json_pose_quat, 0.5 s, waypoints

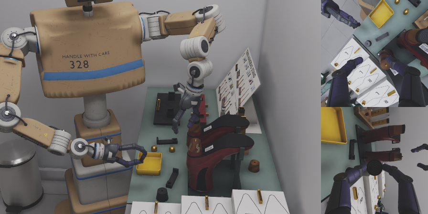R 378 96 153, 16 95 -27, 22 23 95, 32, tips 0 -24 146, 0 24 146. L 439 236 294, -8 -18 -98, -43 89 -13, 53, tips 0 35 146, 0 -35 147. Base. Camera 1560 -250 1106, -81 29 -51, 33 94 1
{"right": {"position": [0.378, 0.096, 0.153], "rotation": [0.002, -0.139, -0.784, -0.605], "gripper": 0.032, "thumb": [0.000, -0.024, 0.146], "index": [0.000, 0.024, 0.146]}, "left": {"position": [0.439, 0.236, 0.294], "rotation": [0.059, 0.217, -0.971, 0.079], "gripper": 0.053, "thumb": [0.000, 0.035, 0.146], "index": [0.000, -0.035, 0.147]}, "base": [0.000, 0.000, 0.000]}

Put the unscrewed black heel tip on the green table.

{"right": {"position": [0.378, 0.096, 0.113], "rotation": [0.143, -0.431, -0.778, -0.434], "gripper": 0.017, "thumb": [0.000, -0.008, 0.141], "index": [0.000, 0.001, 0.138]}, "left": {"position": [0.459, 0.277, 0.254], "rotation": [0.002, 0.219, -0.976, 0.004], "thumb": [0.000, 0.034, 0.146]}, "base": [0.000, 0.000, -0.001]}
